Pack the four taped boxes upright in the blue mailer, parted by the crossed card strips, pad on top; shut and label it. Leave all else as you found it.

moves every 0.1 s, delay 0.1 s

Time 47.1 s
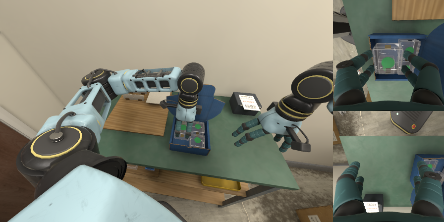C547 R578589299500600500401500514112t519434631i519566631m481566631r481434631e611546231 L521602321500600500518500598057t519535631i519462631m481463631r481536631e448563336 E539547

L500500499
L500503499497500500500
L500508499492500501500
L499515499490499502500
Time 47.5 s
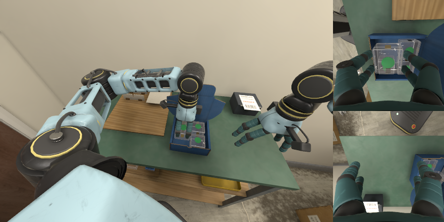C547 R579589299500600500401500514112t519434631i519566631m481566631r481434631e611546231 L521602321500600499518501598057t519535631i519462631m481463631r481536631e448563336 E539547

L499522499492500502500
L499525499
L500524498
L500520498
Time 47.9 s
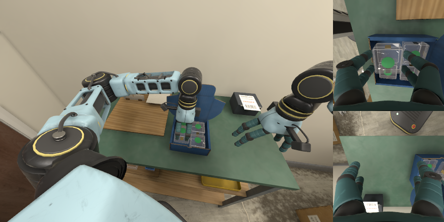C547 R579589299500600500401500514112t519434631i519566631m481566631r481434631e611546231 L521608321498599490518510598057t519535631i519462631m481463631r481536631e447566335 E539547

L500515498
L499509499
hold
hold
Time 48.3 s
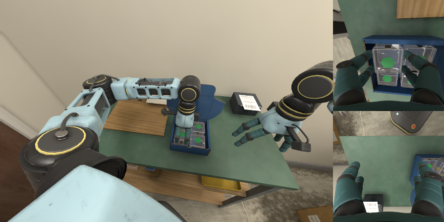C547 R579589299500600500401500514112t519434631i519566631m481566631r481434631e611546231 L521614321498599490518511598057t519535631i519462631m481463631r481536631e447568335 E539547

L500500499
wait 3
L500499499
Lt500494500i500511499m500511499r500490499
Lt500498500i500504500m500504500r500497500
Lt500501500i500499500m500499500r500501500
L500499498t500503500i500497500m500497500r500503500
Li500497500m500497500
